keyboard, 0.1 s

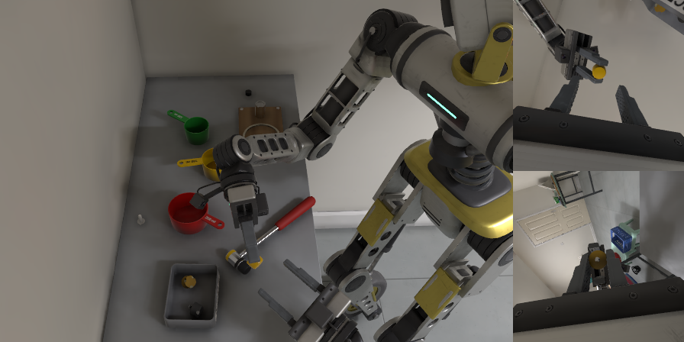R -4 818 541, 20 37 -91, 1 92 38, 24. L 38 823 497, -74 -17 65, -67 32 -67, 57. Base. Camera 991, 0 73 68, 100 0 0

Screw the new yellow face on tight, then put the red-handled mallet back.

R> r1 l1 x24
